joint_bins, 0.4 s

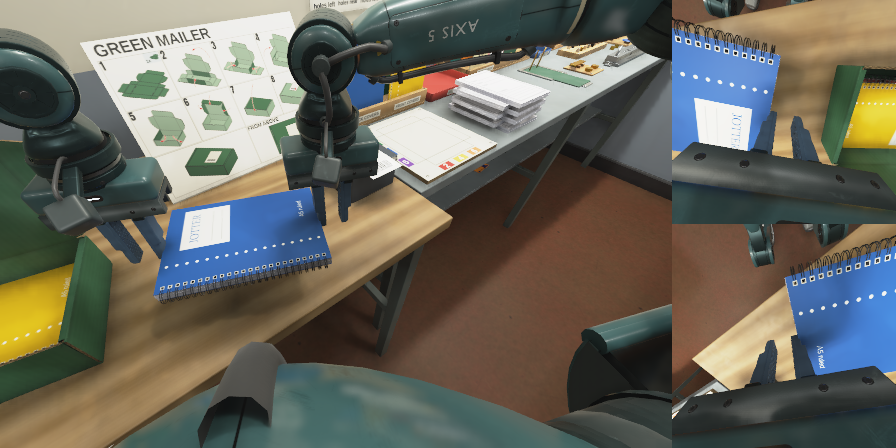R joints 119 28 -109 109 -67 79 -106, 396 -87 109, -2 -2 -100, 1 100 -2, 21. L joints 124 42 -117 116 112 -79 66, 391 164 107, -1 1 -100, 0 100 1, 22. Torso joints 268. Base. Head -14 46. Camera 107 -20 396, 67 -17 -72, -24 -97 0

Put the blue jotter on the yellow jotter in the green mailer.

128 128 128 128 128 128 128 55 128 128 128 128 128 128 128 55 128 117 154 133 128 128
